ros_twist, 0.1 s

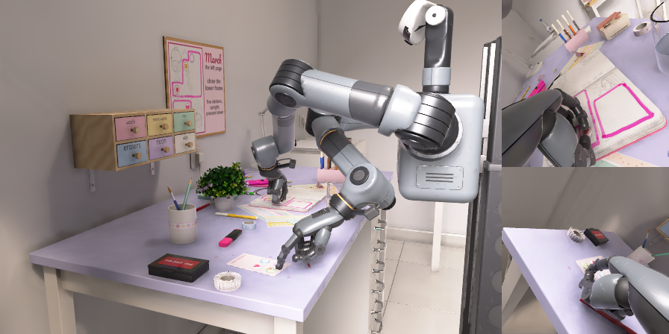R 312 289 3, 11 3 -99, 96 27 11, 0, tips 35 77 95, 30 110 120, 6 40 65, -13 38 59. L 498 -175 13, 0 0 -100, 0 100 0, 1, tips 18 -33 106, 25 -57 107, 6 -44 74, -13 -40 67. Base. Camera 156 1147 376, 31 -94 -17, -95 -31 -2

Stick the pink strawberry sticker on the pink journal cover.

right_twist: {linear: {x: 0.000, y: 0.000, z: 0.000}, angular: {x: 0.00, y: 0.00, z: 0.00}}
right_gripper: {position: 0.000}
right_thumb: {thumb_x: 0.000, thumb_y: 0.000, thumb_z: 0.000}
right_index: {index_x: 0.000, index_y: 0.000, index_z: 0.000}
right_middle: {middle_x: 0.000, middle_y: 0.000, middle_z: 0.000}
right_ring: {ring_x: 0.000, ring_y: 0.000, ring_z: 0.000}
left_twist: {linear: {x: 0.007, y: 0.004, z: -0.004}, angular: {x: 0.00, y: 0.00, z: 0.00}}
left_gripper: {position: 0.004}
left_thumb: {thumb_x: 0.000, thumb_y: 0.000, thumb_z: 0.000}
left_index: {index_x: 0.000, index_y: 0.000, index_z: 0.000}
left_middle: {middle_x: 0.000, middle_y: -0.010, middle_z: 0.005}
left_ring: {ring_x: 0.000, ring_y: 0.000, ring_z: 0.000}
cmd_vel: {linear: {x: 0.000, y: 0.000}, angular: {z: 0.00}}
